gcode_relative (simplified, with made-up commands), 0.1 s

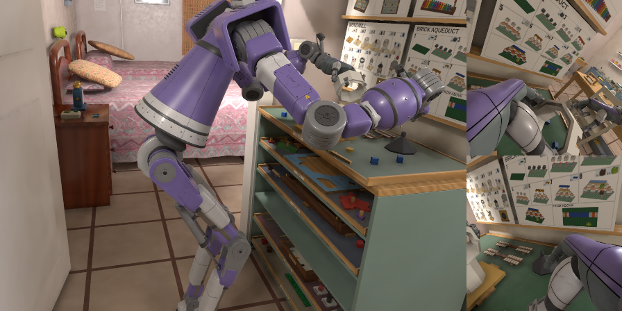R 518 -273 969, -12 68 -73, 97 22 4, 40, tips 15 9 124, 15 84 125, 6 43 74, -10 41 66. L 482 -56 1038, -23 -87 -43, -97 18 16, 93, tips 15 7 124, 24 -102 125, 6 -101 126, -10 -43 55. Base. Camera -307 -1200 1235, 30 89 -35, 95 -30 5

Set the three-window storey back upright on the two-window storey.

T1 G91 G1 X-3.6 Y-1.5 Z7.0 A4.9 B3.8 C-2.5 S39.4
T2 G91 G1 X0.0 Y-14.6 Z-3.0 A-2.7 B2.6 C2.0 S77.4
